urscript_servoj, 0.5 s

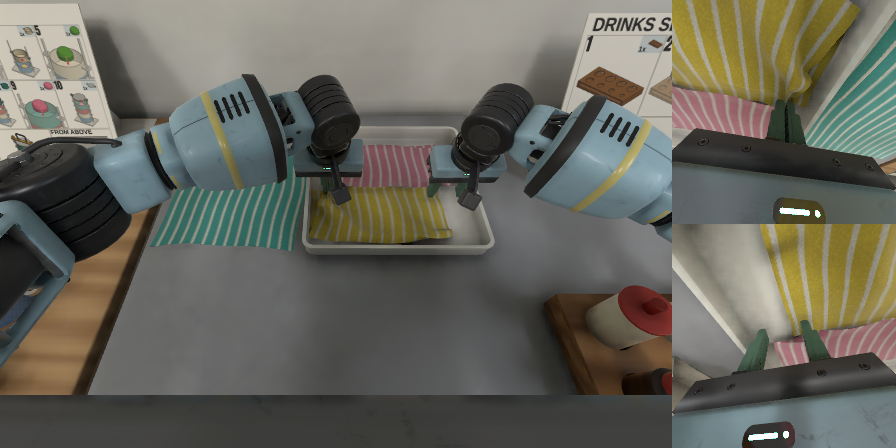R joints 95 38 -75 92 61 -82 51, 596 -215 23, 25 0 -97, -1 100 0, 46. L joints 103 9 -83 75 60 -84 66, 602 13 33, 27 0 -96, 0 100 0, 2. Torso joints 394. Base. Head 0 55. Camera 191 0 487, 57 0 -82, 0 -100 0
servoj([1.6625, 0.6657, -1.3014, 1.6011, 1.0629, -1.4381, 0.8909]) # right
rq_move(149) # right
servoj([1.7893, 0.1656, -1.4516, 1.3125, 1.0471, -1.4621, 1.1438]) # left
rq_move(250) # left
set_torso([0.394])
set_base([0.000, 0.000, 0.0000])
set_head([0.0001, 0.9596])

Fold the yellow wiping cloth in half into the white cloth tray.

servoj([1.7989, 0.1726, -1.4483, 1.3431, 1.0317, -1.4716, 1.1640]) # left
rq_move(248) # left
